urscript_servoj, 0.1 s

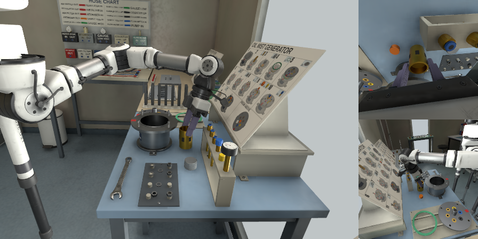R joints -52 103 89 97 64 101 136, 695 18 926, -30 -2 -95, -4 -100 3, 47. Torso joints 575. Camera 485 -579 1237, 26 88 -40, 96 -26 5
servoj([-0.9049, 1.7916, 1.5534, 1.6987, 1.1165, 1.7597, 2.3663])
rq_move(145)
set_torso([0.575])

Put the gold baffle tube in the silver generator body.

servoj([-0.8903, 1.8332, 1.5061, 1.6552, 1.0728, 1.8116, 2.3704])
rq_move(154)
